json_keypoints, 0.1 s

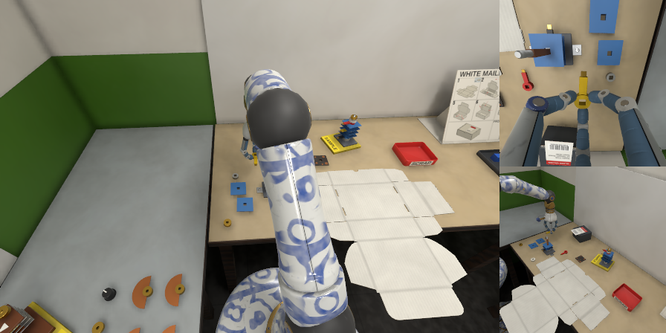R 586 -40 116, 0 0 -100, 67 74 0, 21, tips 0 -19 147, 16 9 146, -16 10 146. Base. Head -15 47. Camera 17 131 690, 66 -17 -73, -26 -97 0
{"arm": {"points": [586.2, -40.7, 236.3, 572.2, -55.6, 116.3, 600.1, -25.0, 116.4], "thumb": [0.0, -19.1, 146.7], "index": [15.8, 9.4, 146.3], "middle": [-16.0, 9.5, 146.2]}, "base": [0.0, 0.0, 0.000], "head": [-0.258, 0.822]}

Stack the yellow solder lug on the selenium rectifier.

{"arm": {"points": [550.9, -62.0, 267.4, 541.8, -71.5, 147.4, 560.1, -51.7, 147.5], "thumb": [0.0, -12.8, 143.7], "index": [10.1, 5.9, 143.6], "middle": [-10.2, 6.3, 143.6]}}
